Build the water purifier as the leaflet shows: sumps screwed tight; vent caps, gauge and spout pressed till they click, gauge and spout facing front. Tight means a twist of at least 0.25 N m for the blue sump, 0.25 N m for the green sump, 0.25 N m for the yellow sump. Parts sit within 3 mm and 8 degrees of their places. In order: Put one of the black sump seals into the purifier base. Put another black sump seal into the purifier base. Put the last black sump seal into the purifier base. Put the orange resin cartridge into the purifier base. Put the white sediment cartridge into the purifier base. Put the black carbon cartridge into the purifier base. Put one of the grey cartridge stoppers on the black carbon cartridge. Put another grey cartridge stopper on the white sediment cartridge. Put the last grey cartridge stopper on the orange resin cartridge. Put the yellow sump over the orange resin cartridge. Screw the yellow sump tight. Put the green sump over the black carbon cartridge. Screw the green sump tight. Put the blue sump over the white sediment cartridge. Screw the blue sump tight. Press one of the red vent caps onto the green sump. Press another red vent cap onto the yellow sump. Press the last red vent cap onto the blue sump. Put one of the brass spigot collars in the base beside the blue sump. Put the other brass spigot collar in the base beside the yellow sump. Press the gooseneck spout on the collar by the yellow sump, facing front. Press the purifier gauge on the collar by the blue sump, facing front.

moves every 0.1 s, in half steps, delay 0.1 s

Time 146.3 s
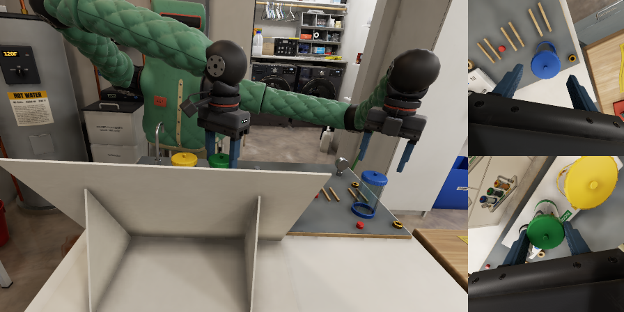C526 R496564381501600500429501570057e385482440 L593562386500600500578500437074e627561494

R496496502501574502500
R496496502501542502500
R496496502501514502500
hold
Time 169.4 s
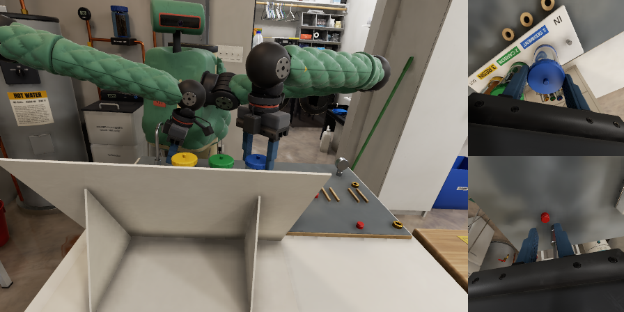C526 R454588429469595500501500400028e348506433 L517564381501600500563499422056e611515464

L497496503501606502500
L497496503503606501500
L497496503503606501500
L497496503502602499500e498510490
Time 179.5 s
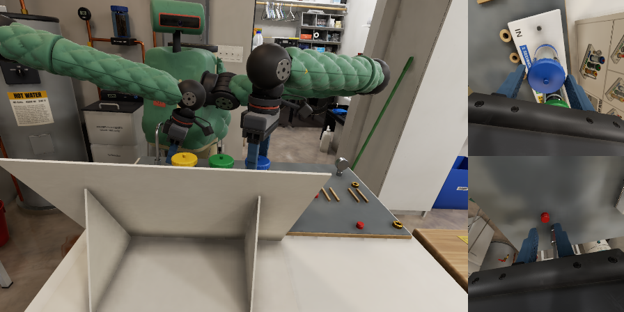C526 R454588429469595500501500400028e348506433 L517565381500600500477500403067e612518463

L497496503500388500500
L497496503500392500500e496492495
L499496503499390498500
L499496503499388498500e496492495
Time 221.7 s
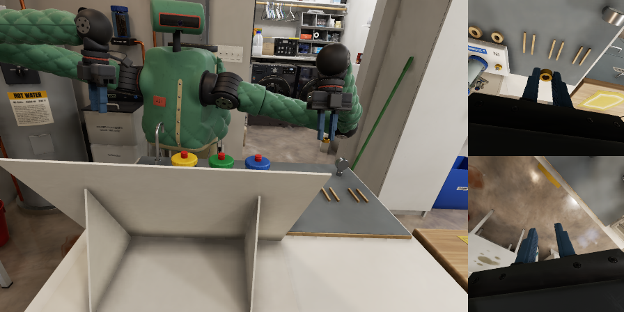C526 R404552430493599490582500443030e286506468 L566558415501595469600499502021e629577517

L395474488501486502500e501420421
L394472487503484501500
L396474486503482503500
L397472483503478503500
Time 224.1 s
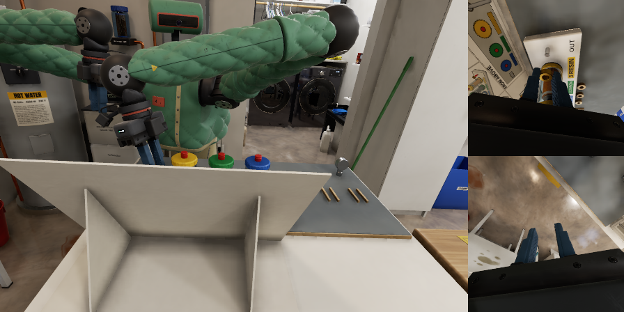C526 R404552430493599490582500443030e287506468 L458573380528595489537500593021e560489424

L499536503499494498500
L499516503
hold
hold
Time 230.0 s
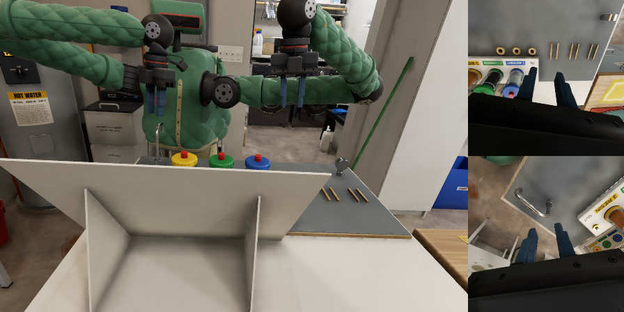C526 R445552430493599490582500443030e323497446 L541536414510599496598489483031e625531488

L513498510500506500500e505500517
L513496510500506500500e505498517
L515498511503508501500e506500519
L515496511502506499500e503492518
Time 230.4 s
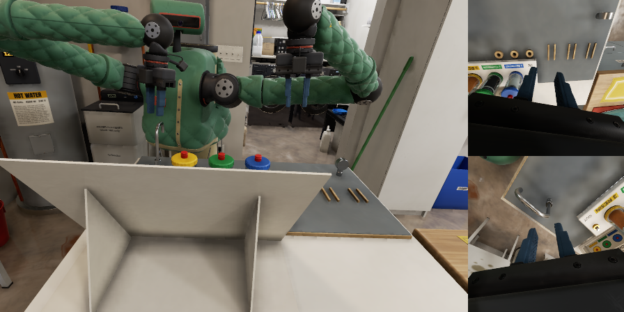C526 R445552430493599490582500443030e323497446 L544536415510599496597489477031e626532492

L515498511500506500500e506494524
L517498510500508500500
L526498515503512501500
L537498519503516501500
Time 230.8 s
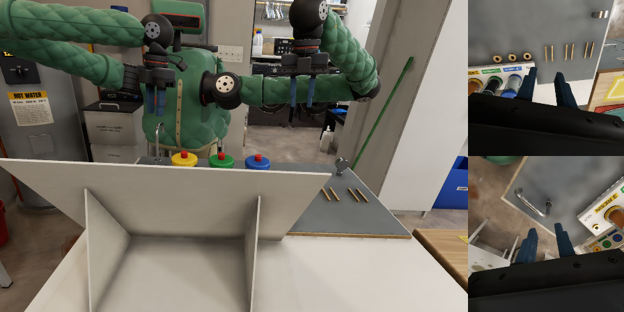C526 R445552430493599490582500443030e323497446 L548536416509600496595490472031e627530498

L544498522501518502500
L544498522501518502500
L554502525503520501500
L576508530503528503500
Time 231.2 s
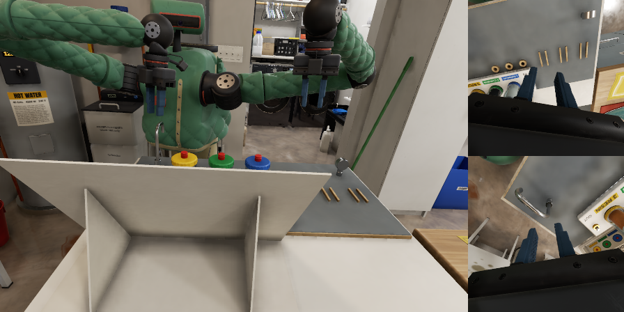C526 R445552430493599490582500443030e323497446 L557537420507600497591492460031e628520515

L593514540503532503500
L598524545502532504500e488474614
L593538540502532504500e480462605
L586552537503530501500
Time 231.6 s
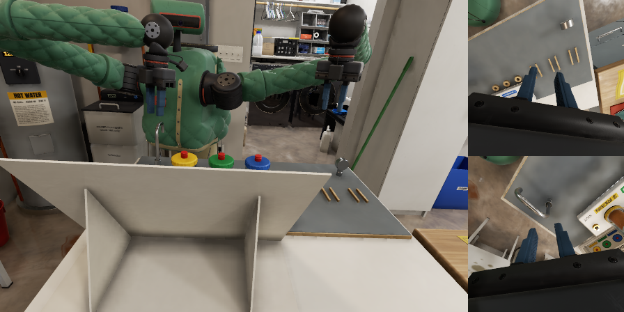C526 R445552430493599490582500443030e323497446 L578542429503600498578496438031e625511546

L572568530503526501500
L560584524501524502500
L545588518501522502500
L526584515501520502500
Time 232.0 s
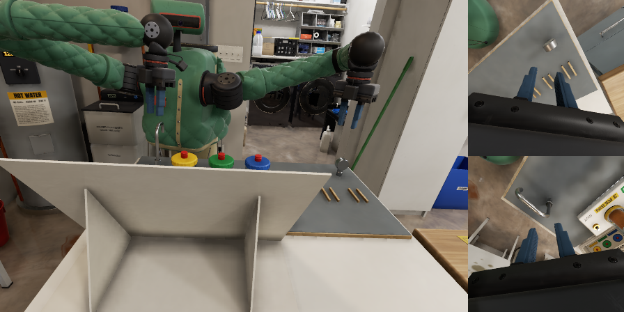C526 R445552430493599490582500443030e323498446 L594559435501600499565499424031e623513558

L511570511500516500500
L502548506500510500500
L499528503500506500500
L499510503
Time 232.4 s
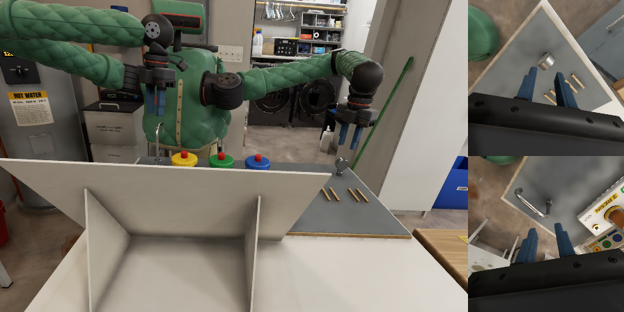C526 R445552430493599490582500443030e322498446 L596573436500600500557500418031e623514560

hold
hold
hold
R499506503502482499500
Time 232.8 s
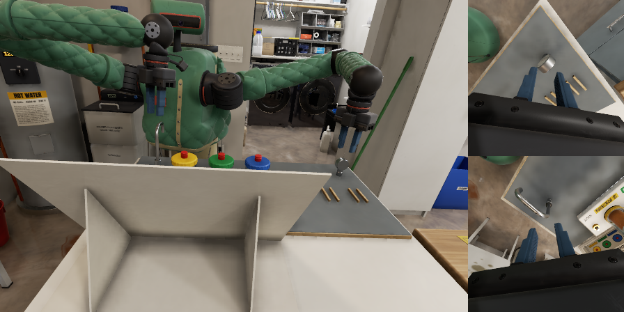C526 R445552430493599490582500443030e323498446 L596574436500600500556500417031e623514560

R498514501502462499500
R500522500500436500500
R500530500498418501500e492556482
R501554497500436500500e494560481
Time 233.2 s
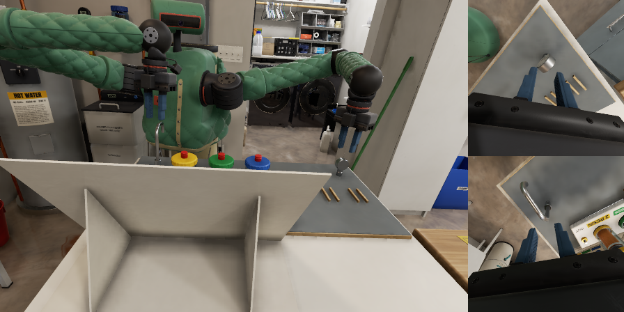C526 R445556430497599489597500476030e321504444 L596574436500600500556500417031e623514560

R500578496500462500500e498562479
R499580494500482500500e503554481 Le506510489
R499566494
R498548496
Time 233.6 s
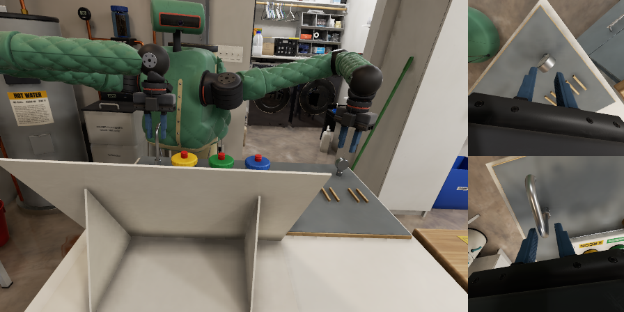C526 R445572428500599489600500502030e319516441 L596574436500600500556500417031e623515560

R498526501
R499512503
R499504503497500499470
hold
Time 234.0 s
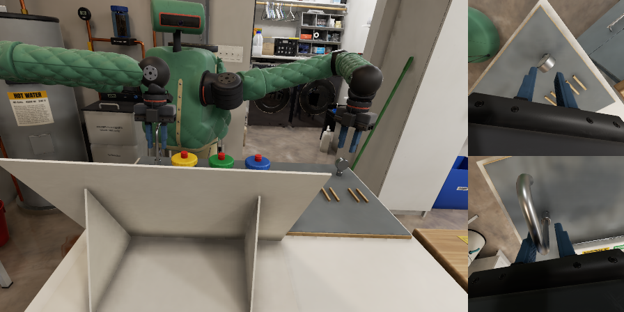C526 R445578428500599488600500502030e319520439 L596574436500600500556500417031e623515560

R498496501500500500500
R498496501
hold
hold
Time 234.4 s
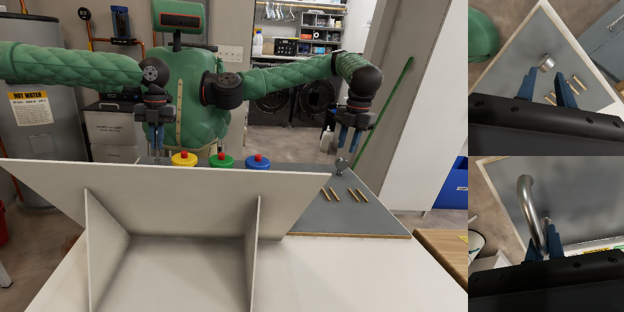C526 R445578427500599489600500502010e319521439 L596574436500600500556500417031e623515560

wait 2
R500482504
R498462505
R500436504
R503418497503500501500
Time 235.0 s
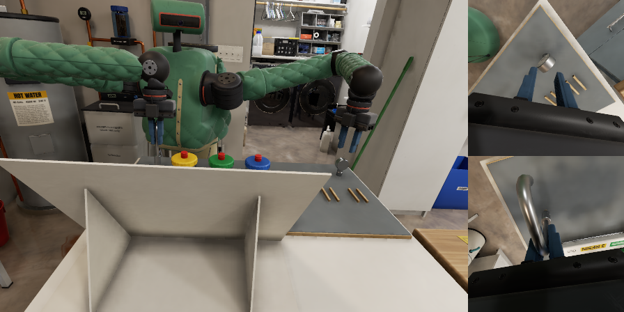C526 R445570428500599488600500502010e319517440 L596574436500600500556500417031e623515560

R510418472504500500500
R516434445506500499500
R519456422506500499500e539490485
R521480413506500499500
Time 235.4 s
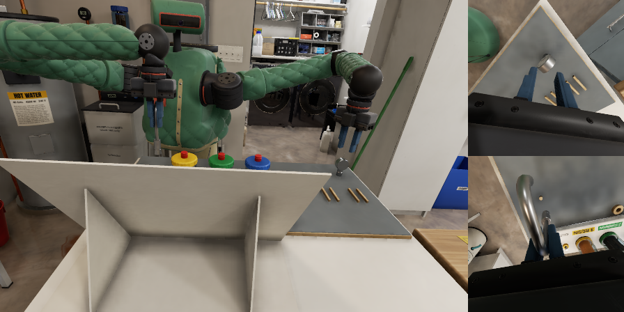C526 R448557419500600492600500502010e322512440 L596574436500600500556500417031e623515560

R523498407506500499500
R522508408506500499500
R522514410504500500500
R521514413503500501500
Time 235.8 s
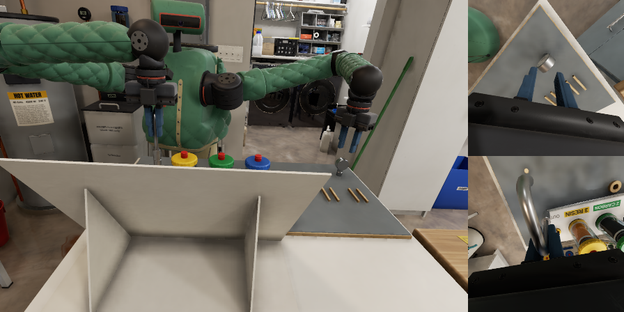C526 R454558396500600499600500502010e334516434 L596574436500600500556500417031e623515560

R519512422502500499500
R515510435502500499500
R509506455e538508486
R504504474e527504491
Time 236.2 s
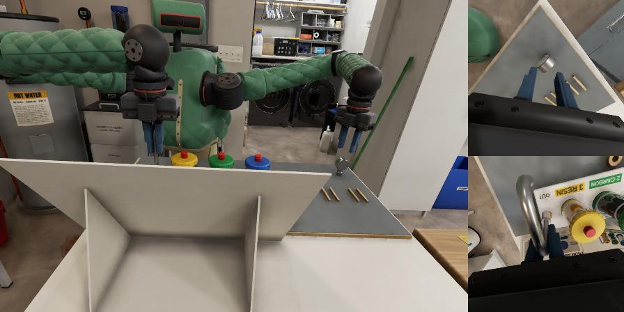C526 R458560382500600501600500502010e340518431 L596574436500600500556500417031e623515560

R501500491e517502495
R500498500e515508494
Re513508494
hold
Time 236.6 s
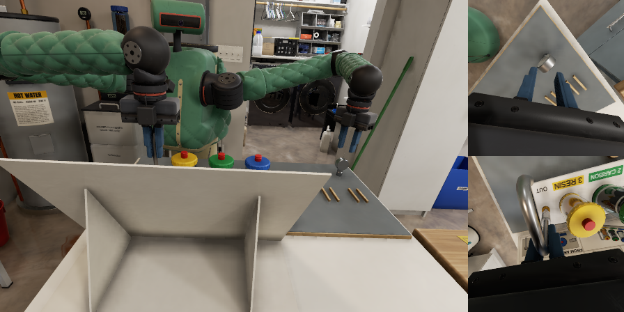C526 R458561380500600500600500502010e342518431 L596574436500600500556500417031e623515560

hold
R499504503
R500510504
R498512505
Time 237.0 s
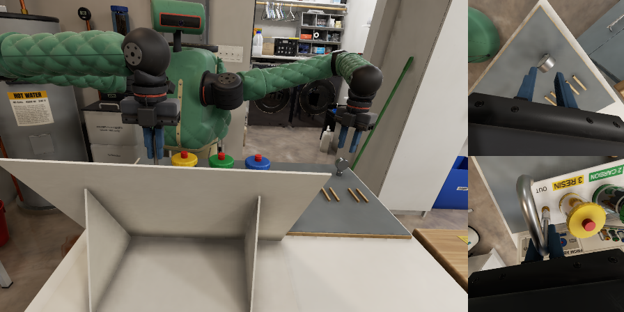C526 R458562380500600500600500502010e343519431 L596574436500600500556500417031e623515560

R497510503
R499510503
R499508503
hold
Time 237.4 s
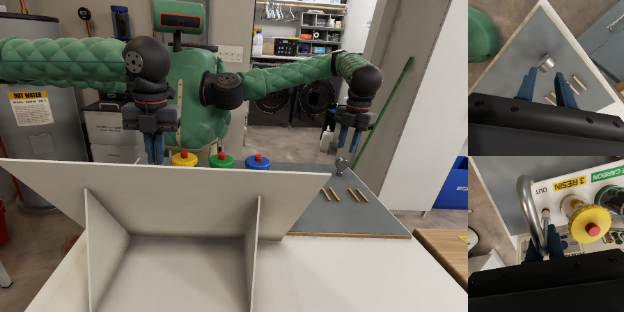C526 R458565380500600500600500502010e342521430 L596574436500600500556500417031e623515560

hold
hold
R499506503
R499516503
R499518503
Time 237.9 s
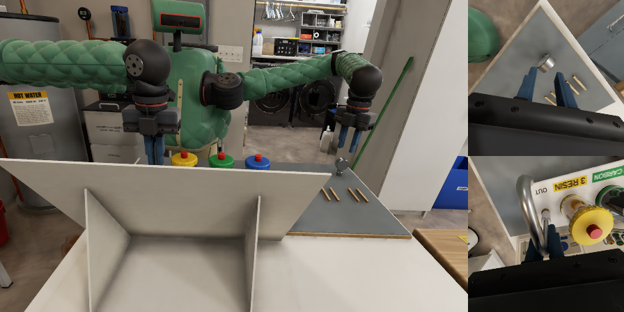C526 R458567380500600500600500502010e342522430 L596574436500600500556500417031e623515560

R498516501
R498516501
R498514501
R498510501
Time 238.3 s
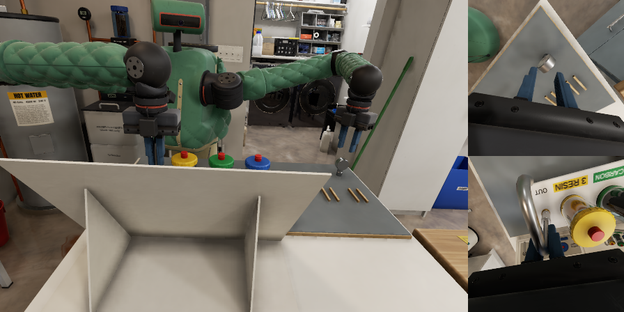C526 R458567380500600500600500502010e342522430 L596574436500600500556500417031e623515560

R498504501
R498502501
hold
hold
R499496503
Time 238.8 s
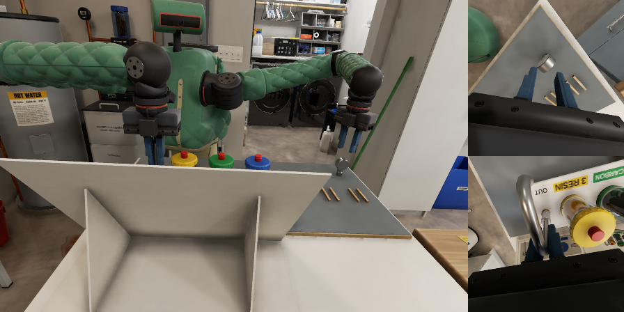C526 R458567380500600500600500502010e342522430 L596574436500600500556500417031e623515560

R499490503
R499488503
hold
hold
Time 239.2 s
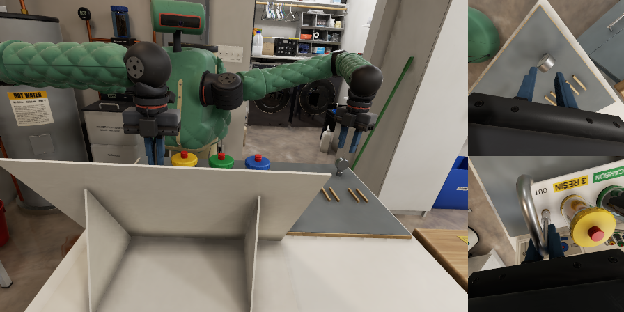C526 R458567380500600500600500502010e342522430 L596574436500600500556500417031e623515560

hold
R499490503
R499492503
hold
hold
R499492503502500499516
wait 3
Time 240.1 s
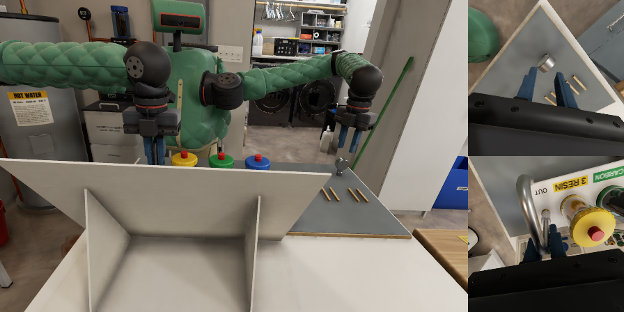C526 R458567380500600500600500502024e342522430 L596574436500600500556500417031e623515560

R497492503 L498500501500506500500
R497476503 L498506501500518500500
R499452503 L499512503500534500500
R499426503e521460504 L499516503500554500500
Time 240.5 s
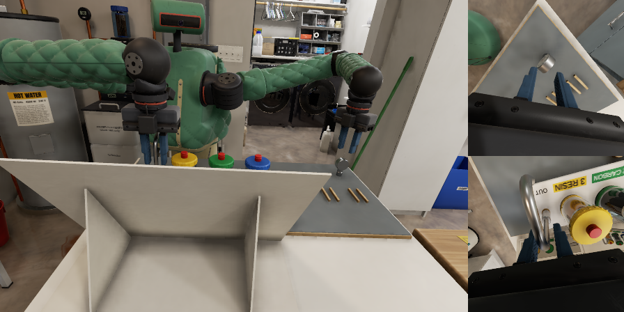C526 R458563380500600501600500502026e342519431 L596576436500600500547500412031e624516560

R495408504 L497522503500566500500
R491402504 L497524503498566501500
R468414503 L499530503498550501500
R438436503 L498536501499522498500
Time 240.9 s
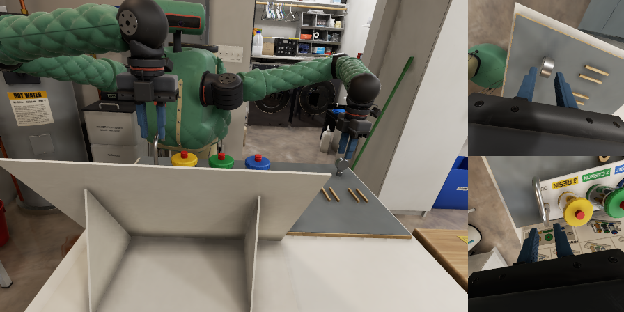C526 R457547380500600501600500502026e343511433 L596581436499600500508500400031e624519560

R413466500500500500514 L496532502
R402490501 L496520502500500500500
R408506503 L499512503
R423514503
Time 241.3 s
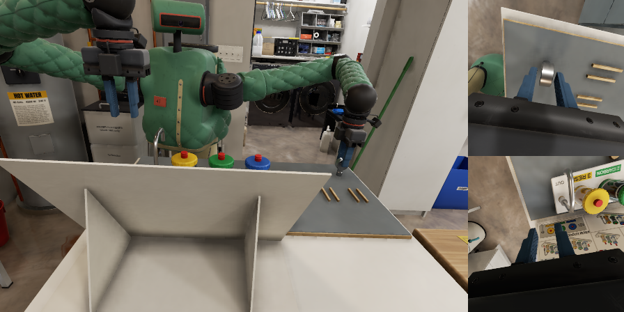C526 R441539380500600500600499502039e331509438 L596588436500600500498500400031e625519559

R447516503e469514509 L501500502500500500469
R470516502e485508504 Le506510489
R486512504
R493504503
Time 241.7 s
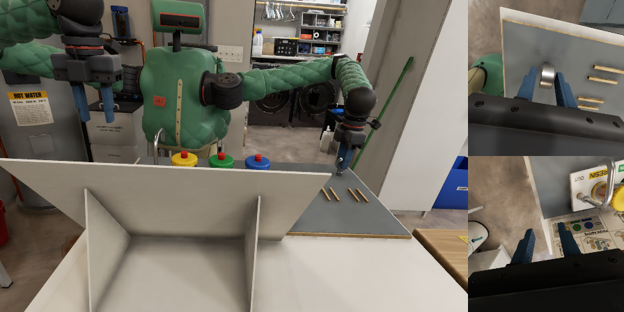C526 R429542380500600500600500502040e321511441 L596589436500600500498500400025e625520559

hold
hold
hold
hold
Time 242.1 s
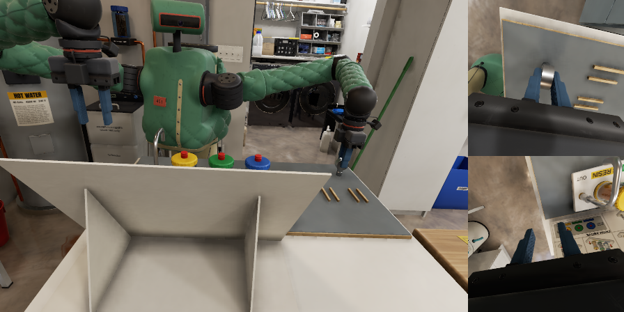C526 R428543380500600501600500502040e320512442 L596589436500600500498500400017e625520559

hold
L497480503
L496458502
L487430495
L475414482
